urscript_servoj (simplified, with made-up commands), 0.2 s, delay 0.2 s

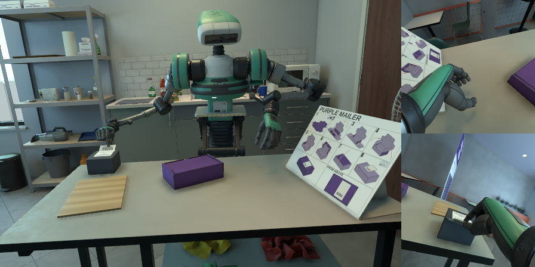R joints -36 24 51 92 133 -52 -82, 302 -550 94, 70 23 -68, 71 -9 70, 0, tips 15 42 124, 17 53 126, 6 44 65, -10 42 59, -22 41 53. L joints 24 66 -40 132 32 -61 86, 435 164 123, 7 -42 -90, -96 -28 5, 46, tips 15 -17 124, 21 -78 126, 4 -77 125, -12 -78 121, -27 -79 109. Torso joints 284. Base. Camera 1497 7 456, -96 -8 -25, -7 100 -5
right: servoj([-0.6292, 0.4143, 0.8968, 1.6114, 2.3184, -0.9126, -1.4309])
right: rq_move(255)
right: set_thumb([0.015, 0.042, 0.124])
right: set_index([0.017, 0.053, 0.126])
right: set_middle([0.006, 0.044, 0.065])
right: set_ring([-0.010, 0.042, 0.059])
right: set_little([-0.022, 0.041, 0.053])
left: servoj([0.4120, 1.1492, -0.6941, 2.3030, 0.5661, -1.0582, 1.4990])
left: rq_move(134)
left: set_thumb([0.015, -0.017, 0.124])
left: set_index([0.021, -0.078, 0.126])
left: set_middle([0.004, -0.077, 0.125])
left: set_ring([-0.012, -0.078, 0.121])
left: set_little([-0.027, -0.079, 0.109])
set_torso([0.284])
set_base([0.000, 0.000, 0.0000])

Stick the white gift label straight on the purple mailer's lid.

right: servoj([-0.7481, 0.4110, 1.0180, 1.7633, 2.3280, -0.8994, -1.2948])
right: set_thumb([0.017, 0.045, 0.122])
right: set_index([0.018, 0.046, 0.123])
right: set_middle([0.006, 0.045, 0.063])
right: set_ring([-0.010, 0.043, 0.057])
right: set_little([-0.022, 0.041, 0.051])
left: servoj([0.4124, 1.1477, -0.6948, 2.3015, 0.5658, -1.0585, 1.4981])
left: set_thumb([0.014, -0.017, 0.124])
left: set_index([0.021, -0.077, 0.126])
left: set_little([-0.027, -0.080, 0.109])
set_base([0.000, 0.000, -0.0005])
